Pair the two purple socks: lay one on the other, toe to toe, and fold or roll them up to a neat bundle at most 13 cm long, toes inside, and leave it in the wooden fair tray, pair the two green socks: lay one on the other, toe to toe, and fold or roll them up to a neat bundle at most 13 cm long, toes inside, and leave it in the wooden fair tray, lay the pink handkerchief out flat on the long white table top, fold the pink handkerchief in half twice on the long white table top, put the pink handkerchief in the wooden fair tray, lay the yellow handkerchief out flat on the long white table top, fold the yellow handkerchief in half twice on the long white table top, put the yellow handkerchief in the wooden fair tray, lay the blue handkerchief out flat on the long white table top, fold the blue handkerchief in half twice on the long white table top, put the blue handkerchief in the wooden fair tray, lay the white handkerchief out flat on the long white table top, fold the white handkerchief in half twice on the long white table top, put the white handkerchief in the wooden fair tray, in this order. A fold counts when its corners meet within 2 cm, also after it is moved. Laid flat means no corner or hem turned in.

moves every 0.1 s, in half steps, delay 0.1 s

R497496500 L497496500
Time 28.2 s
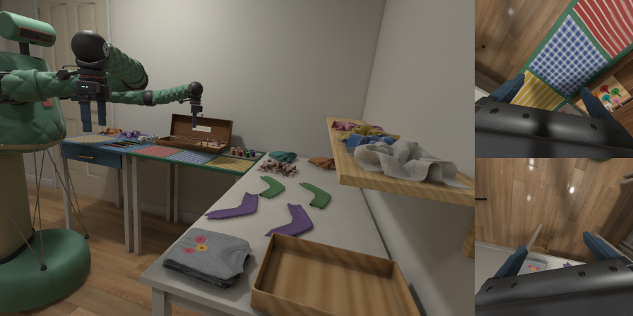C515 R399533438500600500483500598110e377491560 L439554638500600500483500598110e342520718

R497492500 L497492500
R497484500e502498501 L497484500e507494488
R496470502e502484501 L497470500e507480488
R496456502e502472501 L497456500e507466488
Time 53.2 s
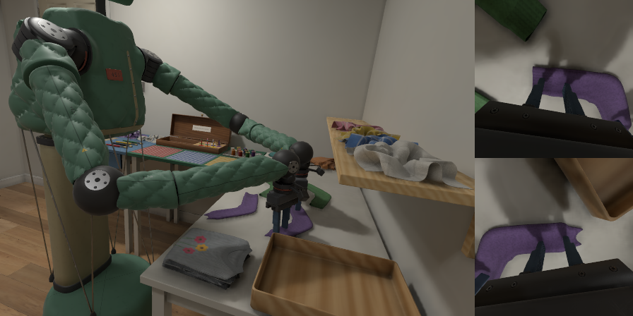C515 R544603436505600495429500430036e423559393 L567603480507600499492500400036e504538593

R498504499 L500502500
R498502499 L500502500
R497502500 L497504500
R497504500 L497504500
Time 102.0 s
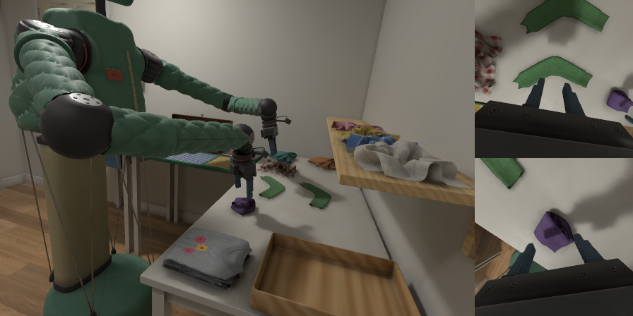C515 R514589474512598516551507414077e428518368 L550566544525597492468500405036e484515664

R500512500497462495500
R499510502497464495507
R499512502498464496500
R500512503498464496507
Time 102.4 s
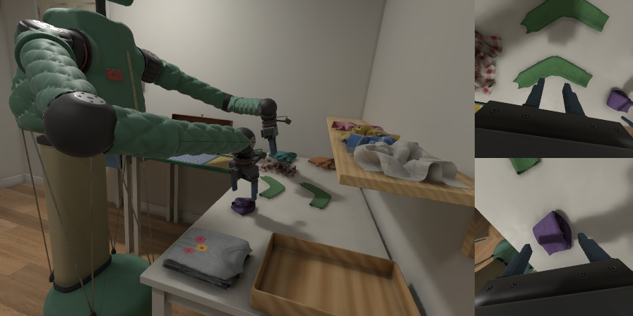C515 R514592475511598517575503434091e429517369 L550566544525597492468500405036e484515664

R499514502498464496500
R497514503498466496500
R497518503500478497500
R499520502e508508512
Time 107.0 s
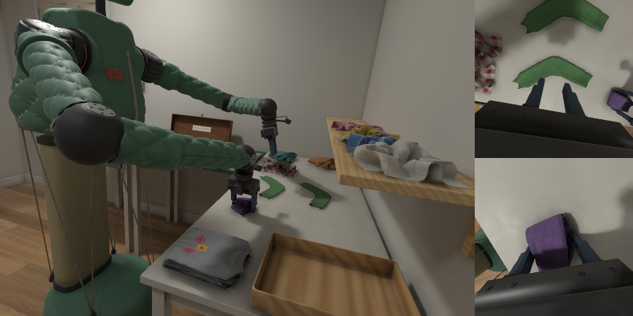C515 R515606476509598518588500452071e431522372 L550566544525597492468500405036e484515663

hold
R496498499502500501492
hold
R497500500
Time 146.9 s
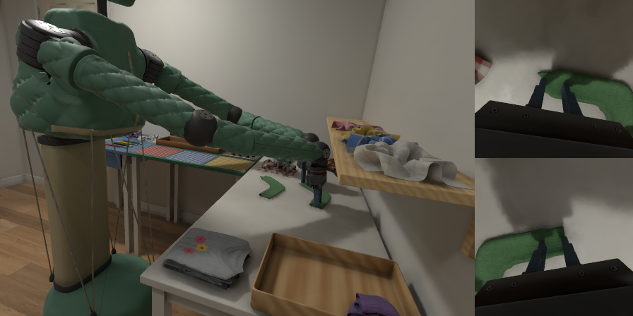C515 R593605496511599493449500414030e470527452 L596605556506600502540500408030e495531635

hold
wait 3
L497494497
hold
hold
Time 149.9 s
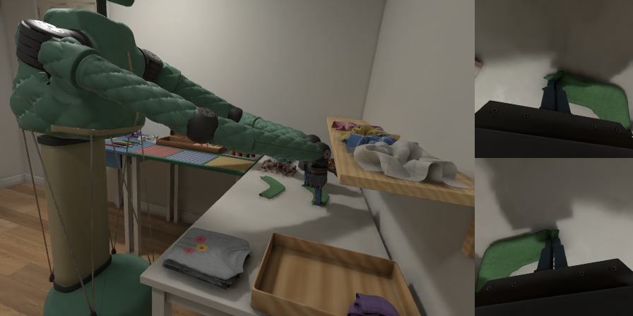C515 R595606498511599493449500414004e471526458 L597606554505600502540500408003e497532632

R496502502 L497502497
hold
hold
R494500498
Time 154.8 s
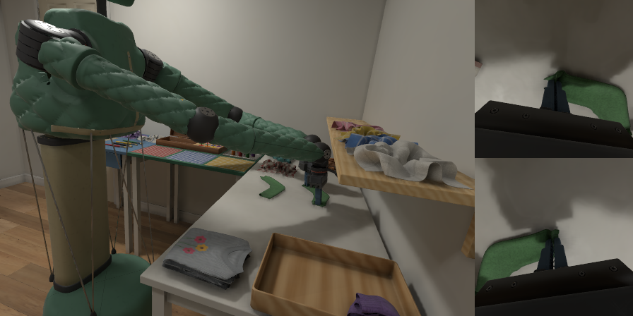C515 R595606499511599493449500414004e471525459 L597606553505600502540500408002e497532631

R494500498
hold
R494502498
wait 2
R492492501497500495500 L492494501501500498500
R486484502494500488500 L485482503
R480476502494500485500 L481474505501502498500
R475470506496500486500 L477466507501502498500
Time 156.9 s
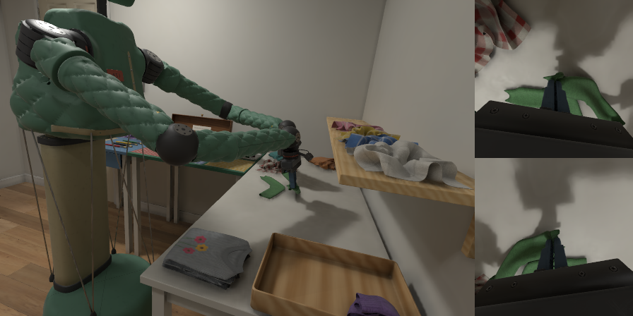C515 R565592508520598504449514415004e457538421 L568592562511599490536486408002e478525665

R446500513514498501500 L447500514490500497500
R452506512513498500500 L452504512490500497500
R458510510513498500500 L458510510488502496500
R461516510514500498500 L463516511488502496500
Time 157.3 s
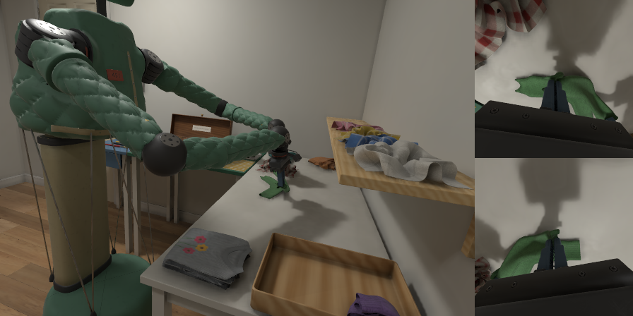C515 R555592511519597513450521416004e452542416 L559592565513598483535480409002e472524672

R468520508513500497500 L467518509488500496500
R471522507511500496500 L471522507488500496500
R475522506511498496500 L478524505488500496500
R482522503512498494500 L482522503490502497500
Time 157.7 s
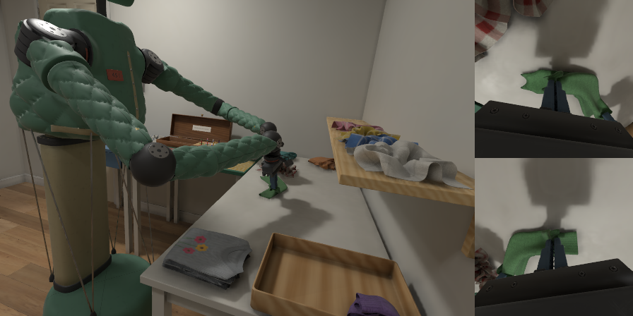C515 R548597513521595521450529418004e446549412 L552597567516596475534471410002e465523679

R485522503511500496500 L483522502493502497500
R487520503505500497500 L486518502494500498500
R489520501504500498500 L487518503494500498500
R492514501504500498500 L493514502
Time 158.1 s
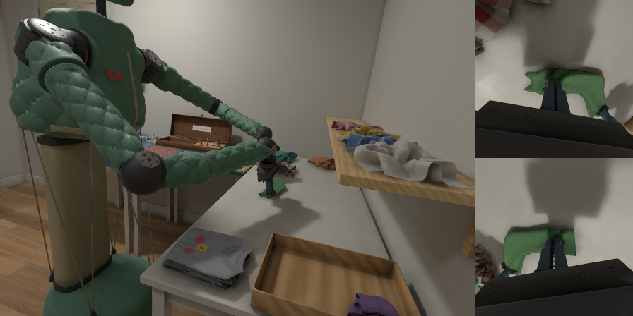C515 R545602514524593528452536420004e441554410 L549602568518593469533464412002e461523682

R494508501 L494508501497500497500
hold
hold
hold
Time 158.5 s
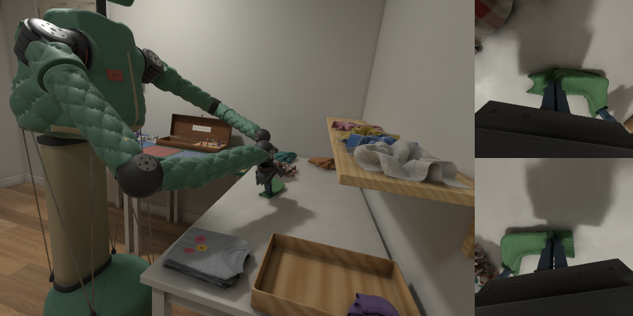C515 R544604514524592529452538421004e440555410 L548604569519592467532462413002e460524682

hold
hold
R497496497
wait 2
R496498499
hold
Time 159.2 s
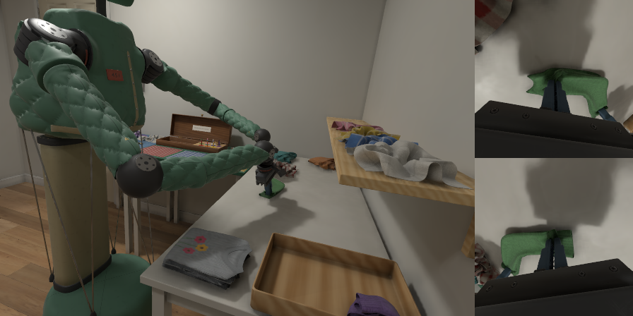C515 R544604514524593529452538421004e440555410 L548604568519592467532462413002e460524682

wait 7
R498496499500500500505 L497498500500500500510
R497496497500500500510 L496498502500500500513
R495496493 L496496505
R493498492501500498516 L496496505500500500516
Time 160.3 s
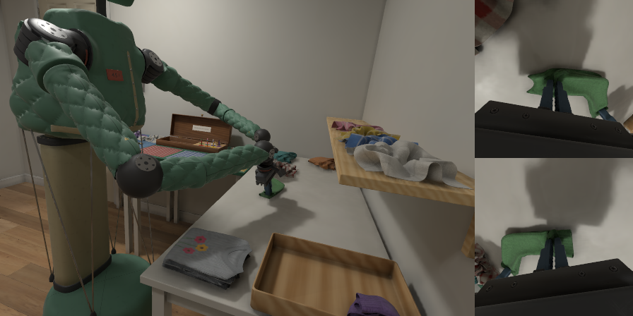C515 R544604513524593529452537421014e439555409 L548604569518592467532462413015e460523683

R493498492 L494498508
R492498491 L492498509
R489490486 L491492518
R487482482 L488482524
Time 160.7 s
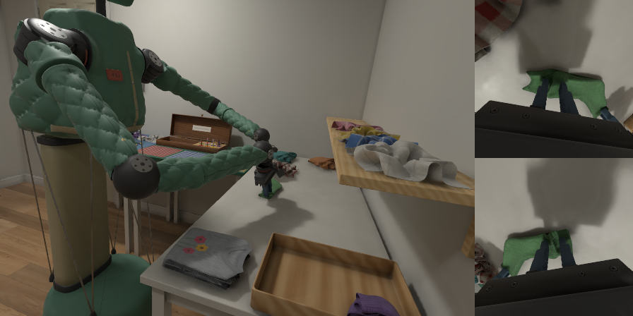C515 R542604511525592530452538421022e438555407 L547604571518592467532462413022e459522684

R483470476498500499500 L489470527
R479462472497498500500 L490462522504500501503
R478454470489496501500 L490462515512500504500e514486496
R480448464480494502500 L495464506522498508507
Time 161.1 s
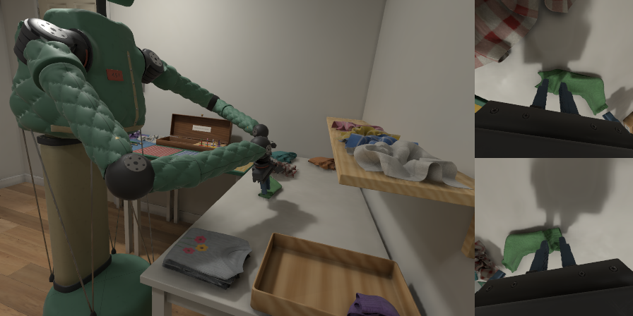C515 R539597506524593527453535419022e437552401 L545597576517594470533466412025e457516688

R480438461476494501500 L497466497527498509500
R477430458476494501500 L496466492528498510503
R477418456476494501500 L498462486528498510500
R478416457476494501500 L498460480527498509500
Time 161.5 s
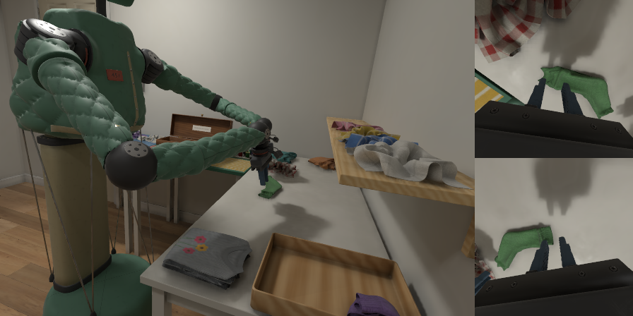C515 R535583497523597511457520412022e440541395 L545591575511599489536486408032e465517682

R484444472 L498472486516500505500
R492478491494498501500
hold
hold
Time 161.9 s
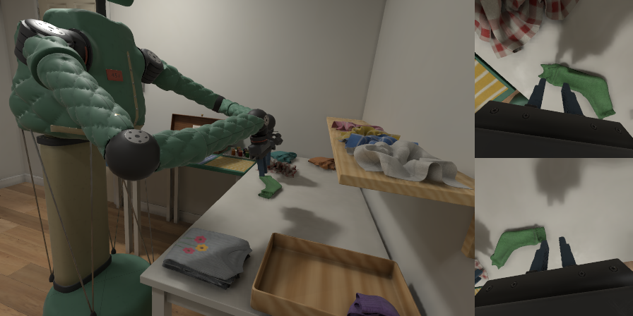C515 R533576494522597505458514410022e442537393 L546587574509600496536493407032e468518679

hold
R497498497 L497496497
L495496496
R497496497 L495496496
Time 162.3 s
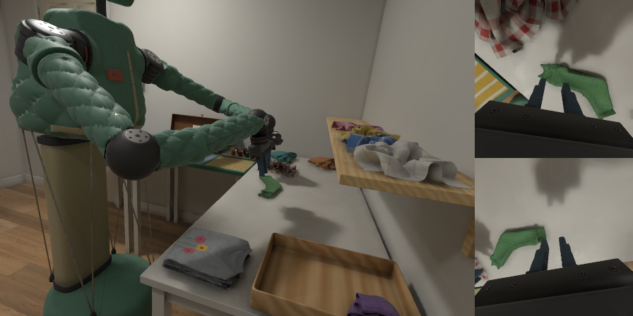C515 R533576494522597505458514410022e442537393 L545588573509600496536493407032e468518678

R497496497
hold
hold
L500524497500502503503
L500552497498504506505
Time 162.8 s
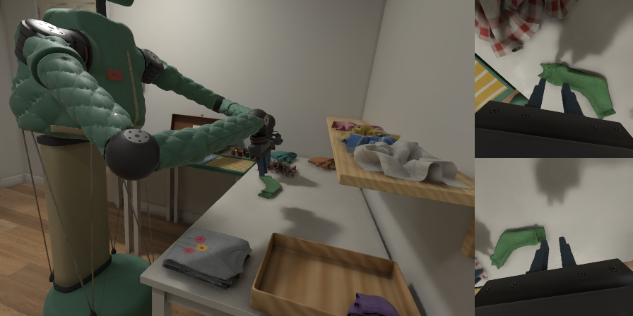C515 R533576494522597505458514410022e442536393 L545588573508600496536493407032e468519678

R498498499 L498560496497504507500
L498550499497504507500
L497538500
L497528497
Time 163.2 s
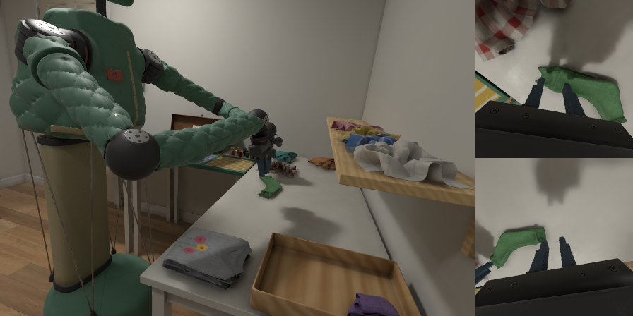C515 R533576494522597505458514410022e442537393 L546600573503600494533493406037e468524676

L498520499
L498514499
L497506500500500500500
hold
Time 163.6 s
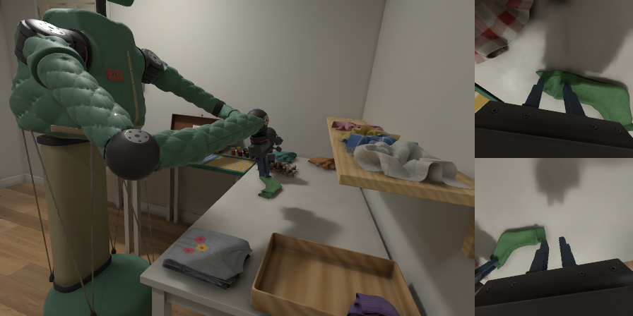C515 R533576494522597505458514410022e442536393 L546605573503600494533493406037e468525675

hold
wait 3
L499496502
hold
hold
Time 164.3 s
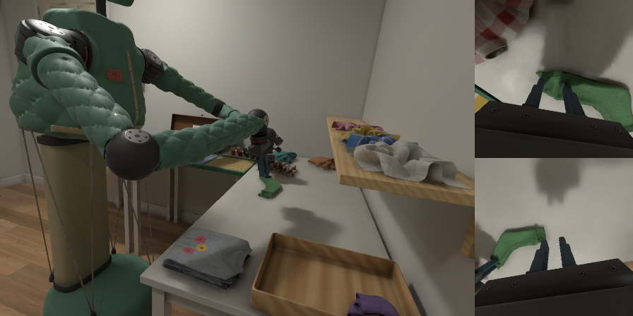C515 R533576494522597505458514410022e442537393 L546605573503600494533493406037e468525675

hold
L498498499
L498500499
L497502497
L497502497
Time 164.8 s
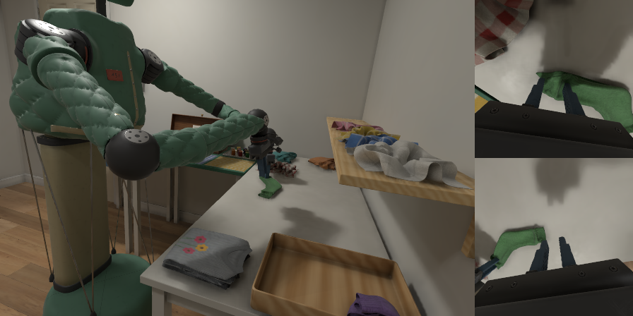C515 R533576494522597505458514410022e442537393 L546606573502600494533493406037e468526675

L498502499
L498502499
hold
hold
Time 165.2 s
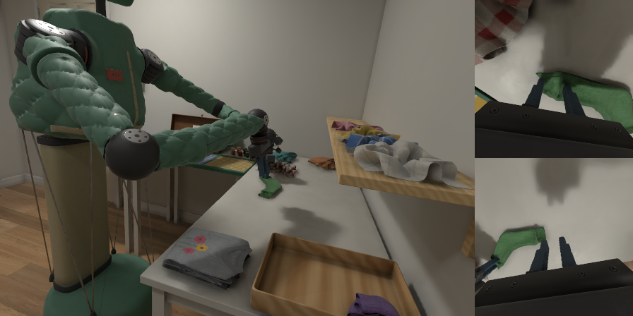C515 R533576494522597505458514410022e442536393 L546606573502600494533493406037e468526675

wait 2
L498502499500500500494
L498502496
L501502493498500499490
L502502491
L500500490500500500493
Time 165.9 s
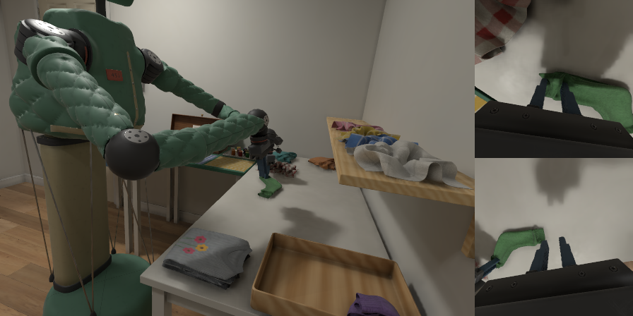C515 R533576494522597505458514410022e442537393 L546606572503600494533493406027e469526674

L500502490
L499502492500500500495
L499500492
L501502493500500500495
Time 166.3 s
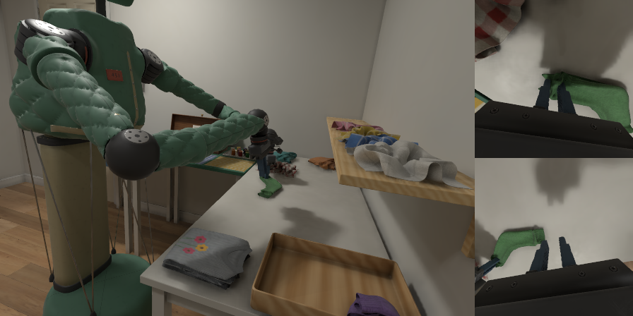C515 R533576494522597505458514410022e442537393 L547606571502600493533493406015e469527673

L501502493
L499502494500500500497
hold
L498502496
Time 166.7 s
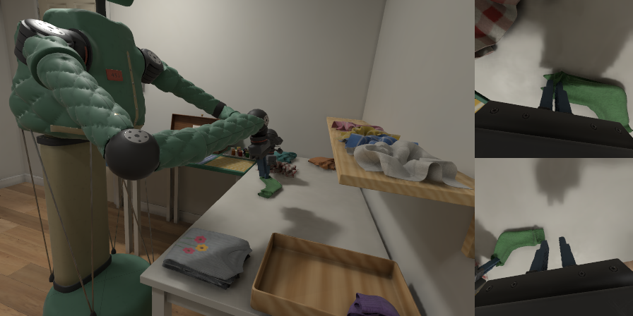C515 R533576494522597505458514410022e442537393 L547606570502600493533493406006e470527672

hold
L498500496
hold
hold
L498502499
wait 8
L497500497
hold
L498502499
hold
hold
hold
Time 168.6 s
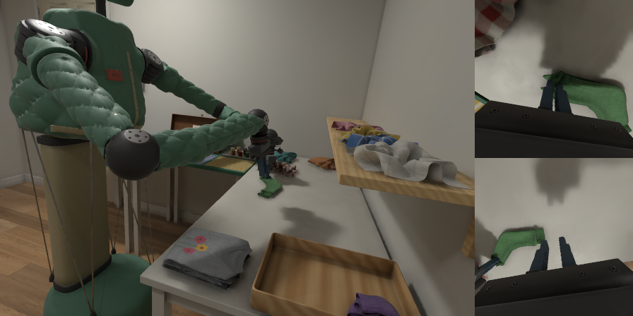C515 R533576494522597505458514410022e442537393 L547606569502600493533493406006e470528672

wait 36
L498490493504502501500
L499482489509504502500
L501476483510506500500
L502470478512506502500
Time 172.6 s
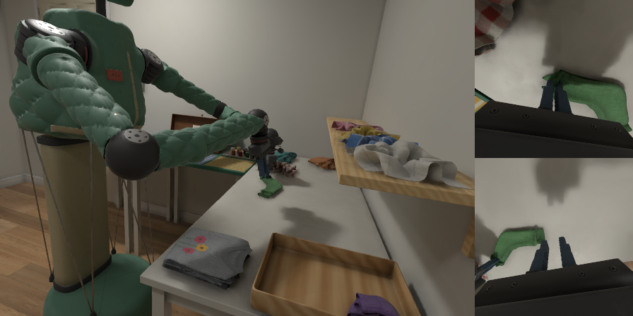C515 R533576494522597505458514410022e442537393 L547604568501600497532497405006e473528670

L503464474513506503500
L504458470516508505500
L504462467519510505500
L505468465519510505500
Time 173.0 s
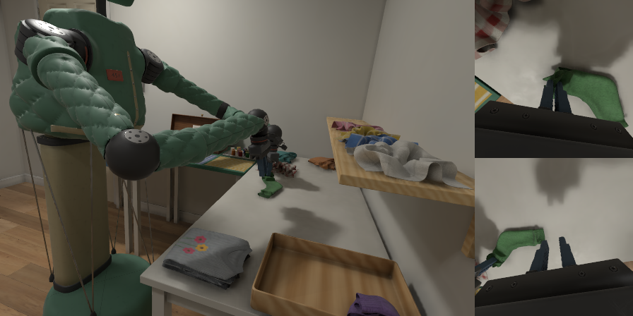C515 R533576494522597505458514410022e442536393 L548598563499600506527506404006e478528664

L505480465519510505500
L505490468520510504500
L504494470519510502500
L504494467519510502500
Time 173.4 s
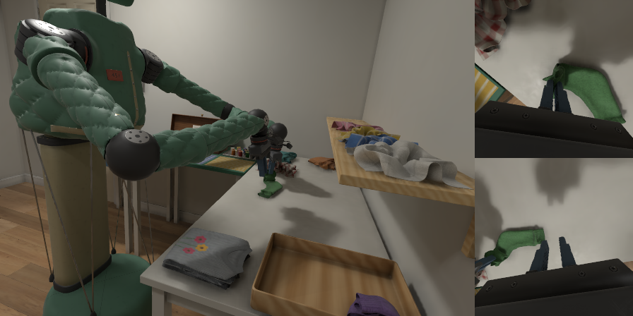C515 R533576494522597505458514410022e442536393 L550594556496598521519522404006e487529651

L502494468519508502500
L501496470517508504500
L499496482512506502500
hold
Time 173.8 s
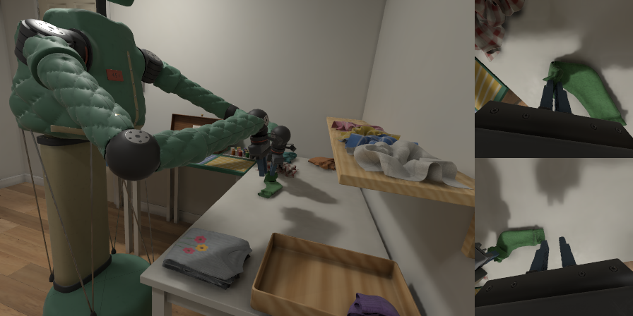C515 R533576494522597505458514410022e442536393 L551594550496594534512534407006e492530642

hold
hold
hold
R491494467494500501500 L498502483504504501500e522492466
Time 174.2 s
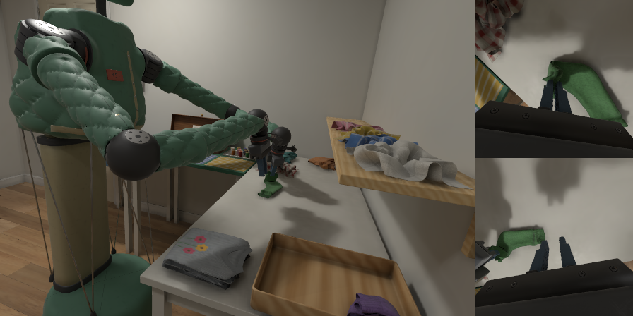C515 R533576494522597505458514410022e442536393 L551594550496594534512534407006e492530642

R483492438487498503500 L499508466512510502500e537478448
R481490425485498503500 L500510462514512501500e542472441
R480490432486498502500 L500510469514510501500e537474445
R482490437486496502500 L498512478510508500500e525486456
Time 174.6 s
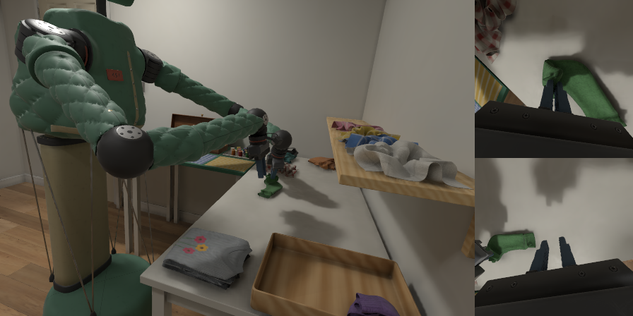C515 R530575482521598497459506409022e438532385 L551596544498591542506542409006e499524633

R482492442489494501500 L497514482507506501500
R482494442489494501500 L497518485504506501500
R484492446489494501500 L497514485503504500500
R488492457489492501500 L497512487504504498500e509506469
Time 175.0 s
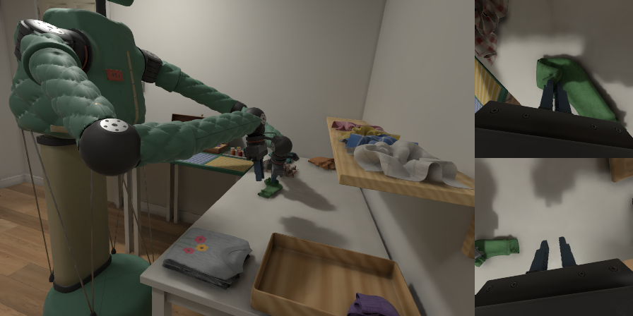C515 R527574470520597489463497407022e434528378 L551600540499589546501546411006e501525628

R491494470489494501500 L498508493506504499504e513494472
hold
R497498495497498500500 L498498499500502500511
hold
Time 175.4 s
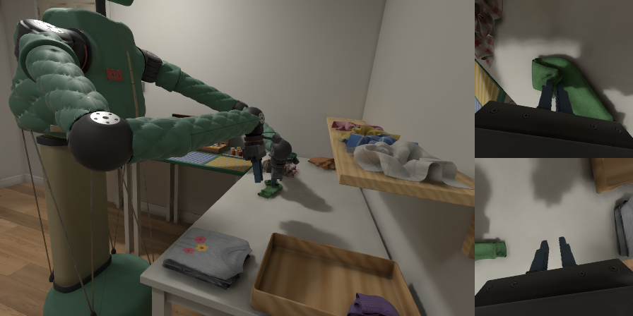C515 R526574465520597484466492406022e434526377 L551602539500587548499548413016e503523626

L496496499500500500508
R497496500
L498496499
hold
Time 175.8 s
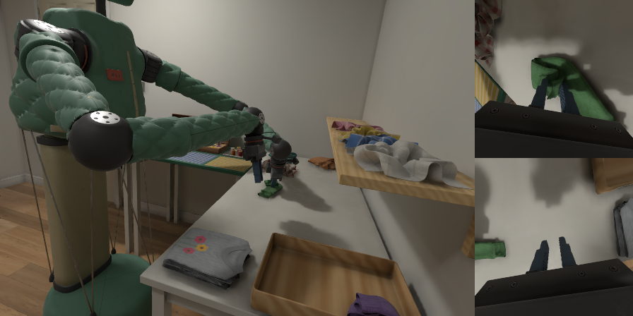C515 R526574465520597484467491406022e434526377 L551602539500588548499548412025e503523626

L498496499
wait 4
R497496500
hold
hold
hold
L496484492497502500500
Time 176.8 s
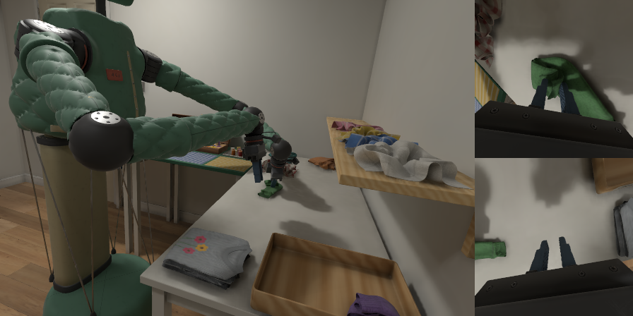C515 R526574465520597484467491406022e434526377 L551602539500588548499548412025e503523626

L497472485494502501500
L497466482493502499500
L495470481493504499500
L492472478487510500500
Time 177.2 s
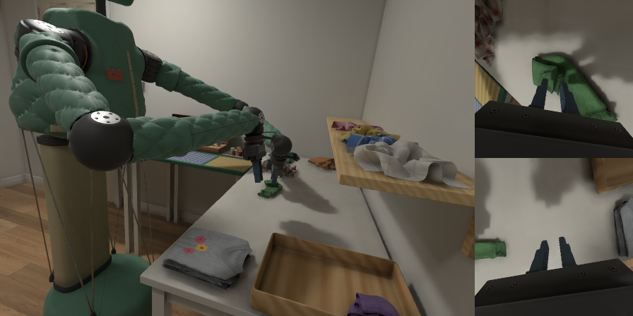C515 R526573465520597484467491406022e434526377 L551596535501590544497544410025e503522627

L492472475483516499504
L492472475478520498500
L489472473477522500506
L484474475477520500500
